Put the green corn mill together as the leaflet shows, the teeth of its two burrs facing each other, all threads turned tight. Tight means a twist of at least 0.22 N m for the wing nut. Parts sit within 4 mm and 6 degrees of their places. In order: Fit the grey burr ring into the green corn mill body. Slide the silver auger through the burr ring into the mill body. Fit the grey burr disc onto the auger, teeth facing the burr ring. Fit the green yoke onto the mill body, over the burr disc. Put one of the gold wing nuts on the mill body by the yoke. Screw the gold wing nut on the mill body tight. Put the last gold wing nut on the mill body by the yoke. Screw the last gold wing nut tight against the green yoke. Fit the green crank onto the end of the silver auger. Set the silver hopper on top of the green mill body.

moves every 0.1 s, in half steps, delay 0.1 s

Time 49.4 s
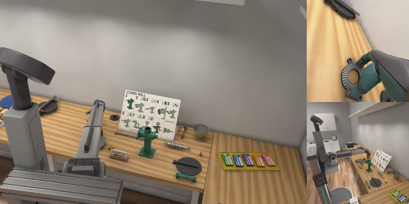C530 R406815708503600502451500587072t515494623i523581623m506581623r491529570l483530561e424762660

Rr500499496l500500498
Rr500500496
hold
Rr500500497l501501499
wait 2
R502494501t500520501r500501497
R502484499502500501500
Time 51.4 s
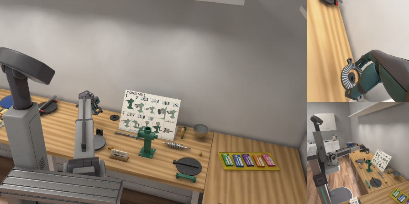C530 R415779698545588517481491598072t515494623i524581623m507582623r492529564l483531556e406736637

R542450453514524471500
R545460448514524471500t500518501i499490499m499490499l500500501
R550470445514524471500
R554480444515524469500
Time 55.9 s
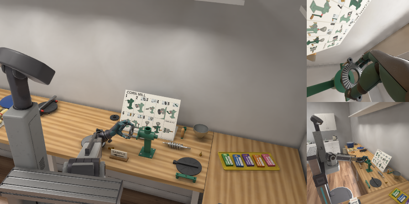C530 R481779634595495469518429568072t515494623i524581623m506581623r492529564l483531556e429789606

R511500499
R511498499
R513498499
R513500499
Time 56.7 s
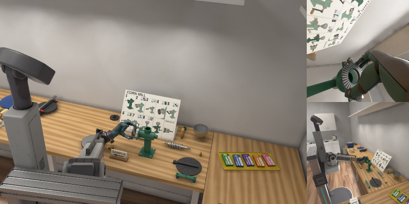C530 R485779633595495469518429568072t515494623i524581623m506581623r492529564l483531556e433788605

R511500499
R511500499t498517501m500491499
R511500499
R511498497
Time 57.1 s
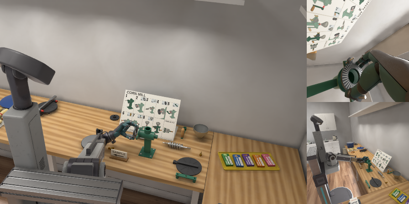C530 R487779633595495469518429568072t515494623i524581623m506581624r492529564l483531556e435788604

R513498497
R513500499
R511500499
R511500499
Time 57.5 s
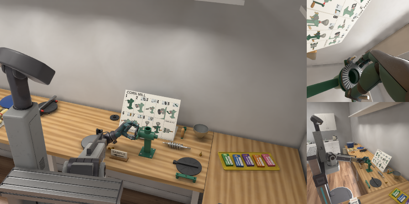C530 R489779632595495469518429568072t515494623i524581623m506581624r492529564l483531556e437788603

R511500497
R511500497
R511500499
R511498499
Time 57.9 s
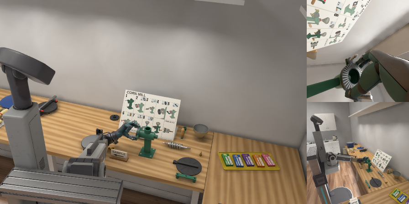C530 R492779631595495469518429568072t515494623i524581623m506581624r492529564l483531556e438788603

R508498500
hold
hold
Rt498498499i500501500m500507500
Rt498496498i500508499m501508500
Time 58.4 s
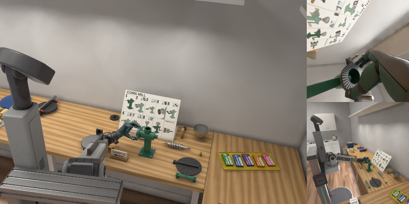C530 R492779631595495469518429568074t515493623i524581623m506582624r492529564l483531556e439788603

Rt499496498m501508500
Rt499496498i500506499m501508500
Rt499497499i500500501m500506500
Rt499498500i499497501m499504500
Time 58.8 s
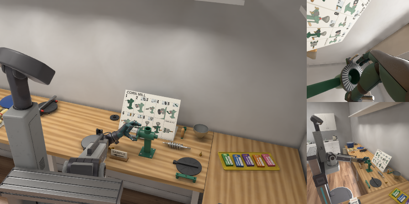C530 R492778631595495469518429568088t513488620i524589622m507593624r492529564l483531556e439788603

Ri498499500m498502499
Rt499499500i498504499m498501499
Ri498502500
Ri499499500m499500500
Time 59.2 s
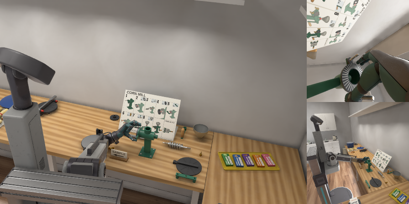C530 R492779631595495469518429568091t512486620i521590622m505595623r492529564l483531556e439788603

Ri499500500m499500500
Rt500499500i500502500
R499502502t503507502i503501500m502498500r499502514l499501515
R491502504t503511502m502495500
R480500507t503513501i502499500
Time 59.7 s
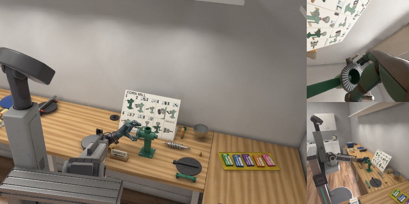C530 R491779631595495469518429568084t514492622i524589623m506593623r491530575l482531567e438788603

R466498512t501504501i500497501m501500500
R454494517499500502500t501506501m500497500r500500499l501501500
R447476521498498508500t500509501i499496501m500494500r500499496l501500497
R450454524495496517500t500499500i500502500m500499500r500500499l500500501
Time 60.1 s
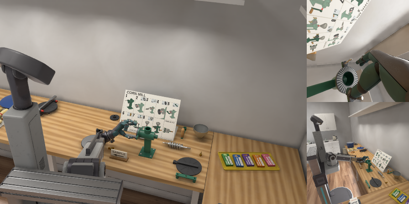C530 R482776635595497470519430569071t515501623i523586623m506588623r491531577l482532569e430785605

R491424518492492531500t500499499r500500501
R541404511490488539500t500501499
R581414505489486542500t500503499
R607434504488486544500t500504500
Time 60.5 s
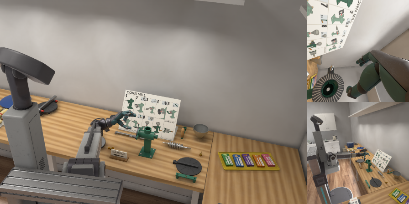C530 R488759638595521476532442575072t515503622i524589623m506590623r491531579l481532570e433757602

R619456503488486544500t500506500i500498500m500496500r500500498l501500499
R627470505488486544500t500501500i500501500m499500500r500500499l501501500
R631484506488486544500t500501500i500501500m500501500
R631494504488486544500t500499500
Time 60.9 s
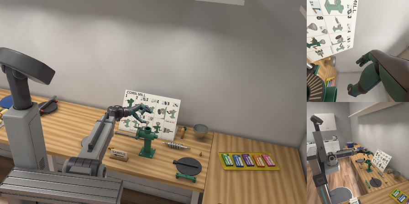C530 R514753639584550481541463583068t515506622i524589623m506589623r491531578l482532570e458736599

R629506504490486545500
R629518506490486545500
R621538505488486544500
R612560505488486544500
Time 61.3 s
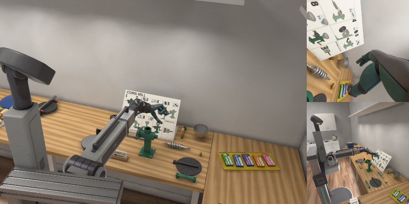C530 R540759639565574482541486590069t515506622i524590623m506590623r491531578l482532570e489726599

R592582504490488545500
R572600503488488544500
R553610502488488544500
R539610502491488541500
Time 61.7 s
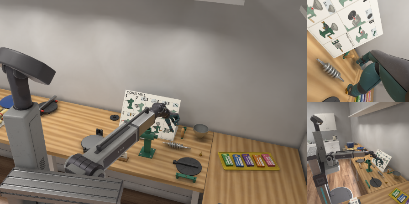C530 R556780640538590479534508594069t515506622i524589623m506590623r491531578l482532570e517733603

R524602502494492529500
R512588501496496515500
R504568501
R502548501499500502500
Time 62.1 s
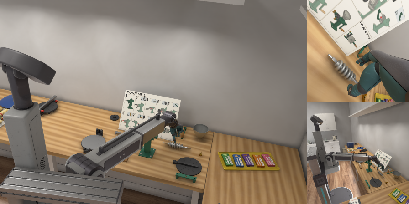C530 R559800640526594477528516595069t515506622i524589623m506590623r491531578l482532570e527746605

R500526500
hold
hold
hold
hold
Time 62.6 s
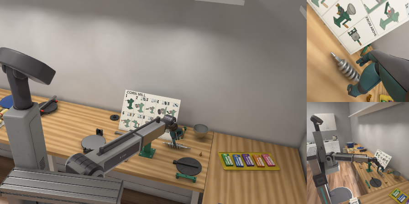C530 R559803640525594477528516595069t515506622i524589623m506590623r491531578l482532570e527749605

hold
R498500501
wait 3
R501514504500498500500t500504500i500498500m500497500
R502528507t500505500i500497500m500495500
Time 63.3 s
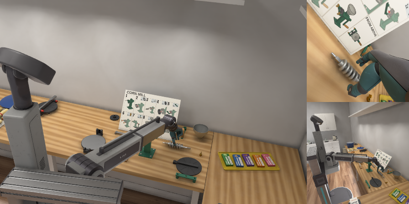C530 R559804640525594477528516595069t515506622i524589623m506590623r491531578l482532570e527750605

R501534504i500495500m500495500
R500532500t500503500i500495500m500495500
R500524500i500494500m500495500
R499516502t500502500i500494500m500495500
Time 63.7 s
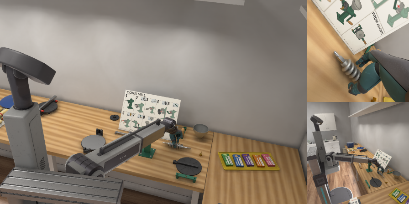C530 R559811641526594477527516595057t515511622i524583623m506583623r491531578l482532570e527756605

R499510502t500502500i500494500m500495500
R500506500t500503500i500495500m500495500
Rt500504500i500495500m500495500
Rt499504500i500495500m500495500
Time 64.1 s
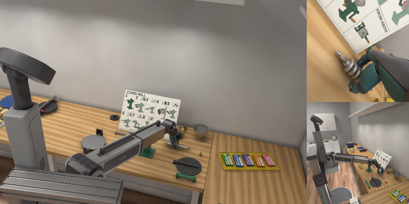C530 R559813641526594477527516595047t516514622i524576623m506577623r491531578l482532570e527757605

Rt499504500i500495500m500495500
Rt500503500i500495500m500498500
Rt500504500i500501500m500501500
Rt500505500m500501500
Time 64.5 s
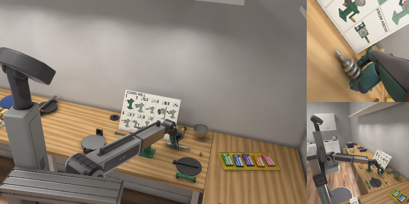C530 R559813641526594477527516595039t515518622i524571623m506573623r491531578l482532570e527757605

Rt500505500
Rt500502500i500498500m500498500
Rt501513497i499492499m500493498r500499498l501500499
Rt502524492i499486498m499487496r500499496l501499496
Rt503531488i498483496m499483494
Rr500499496l502499496
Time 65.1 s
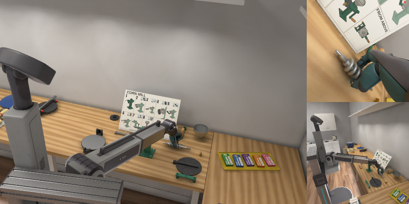C530 R559813641526594477527516595033t515523622i524571623m506572623r491530575l482531567e527757605

R499496502t503531488i498483496m500483494r500499496l502500496
R499482502r500499496l501500496
R498464501r500499496l501499496
R491444502r500499496l500499496
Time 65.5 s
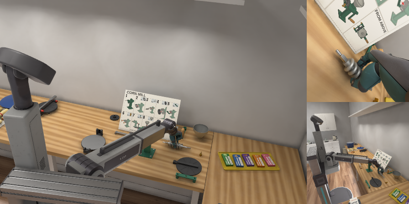C530 R559809641526594477527516595033t515523622i524571623m507572623r491529571l484531561e527754605

R483422502r500499496
R469404500r500499496l500500498
R454392500r500500496l500501498
R442388501
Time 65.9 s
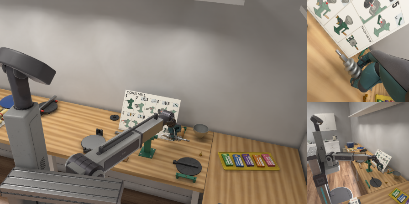C530 R552790641526594477527515595033t515523622i524571623m507572623r492528567l483530558e521737604

R432388500
R417396500r500500497
R406408502
R395424505
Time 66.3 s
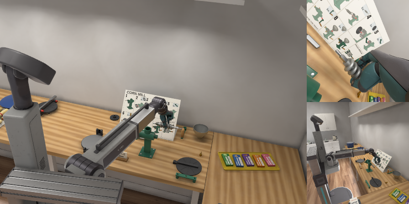C530 R535767640526594478527515595033t515523622i524571623m507572623r492528565l483531556e505718603

R386436507
R378450509
R373464509
R371478511
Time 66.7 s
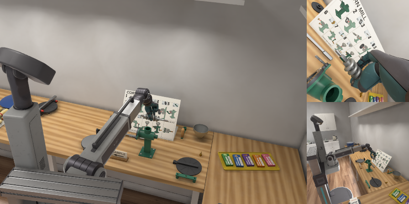C530 R508756642526594478527515595033t515523622i524571623m507572623r492528565l483531556e482709603

R371486511
R369492510
R369500510
R371512509
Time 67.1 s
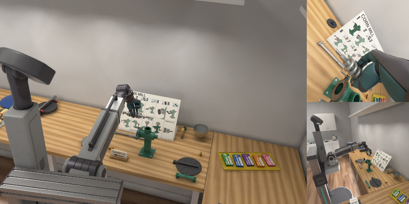C530 R479755644526594478527515595033t515523622i524571623m507572623r492528565l483531556e458708604

R379528505
R402558494
R433586486
R479592478499502502500
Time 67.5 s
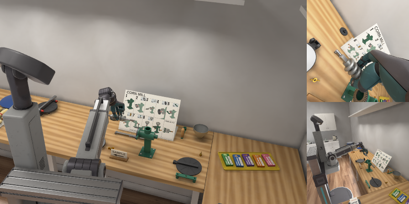C530 R457767643526594478527515595033t515523622i524571623m507572623r492528565l483531556e440719602

R517580476
R539552477
R542522484
R527504491
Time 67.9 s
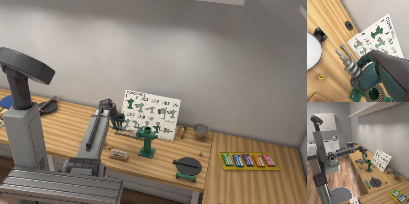C530 R463780638525594477528515595033t515523622i524571623m507572623r492528565l483531556e445729598

hold
hold
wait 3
R502498501
R504498501
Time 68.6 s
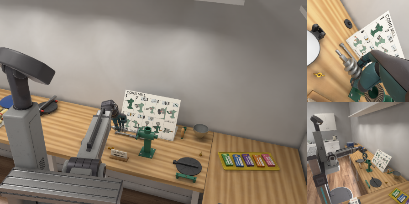C530 R464780638525594477528515595033t515523622i524571623m507572623r492528565l483531556e446729597

hold
hold
hold
R513498497
R529498491501498498500
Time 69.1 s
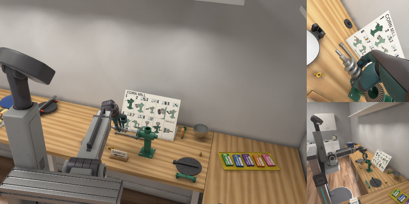C530 R465780638525594477528515595033t515523622i524571623m507572623r492528565l483531556e447729597

R538498490
R542498489
R544498489
R544498489
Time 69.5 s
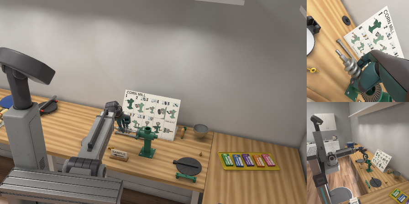C530 R473780635526594478527515595033t515523622i524571623m507572623r492528565l483531556e454730594

R538496490
R529496491
R515498498
R506498502
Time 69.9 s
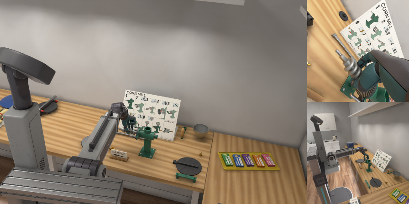C530 R480780633526594478527515595033t515523622i524571623m507572623r492528565l483531556e459730592

hold
hold
R502498501
R504498499
R507498498
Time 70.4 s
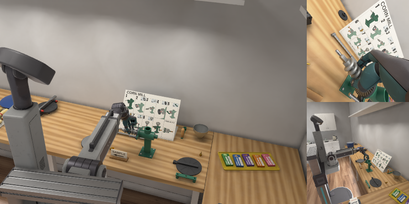C530 R481780633526594478527515595033t515523622i524571623m507572623r492528565l483531556e459730592

R509498498
R511498499
R511496499
R511496499
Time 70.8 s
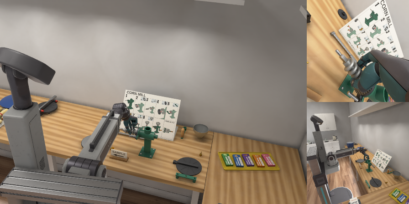C530 R483780632526594478527515595033t515523622i524571623m507572623r492528565l483531556e461730592

R511498499
R511498499
R511498497
R511496497
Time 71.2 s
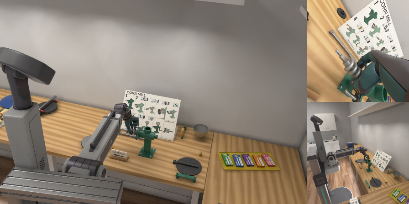C530 R485780632526594478527515595033t515523622i524571623m507572623r492528565l483531556e462730591

R511496499
R511498499
R511498499
R511498499
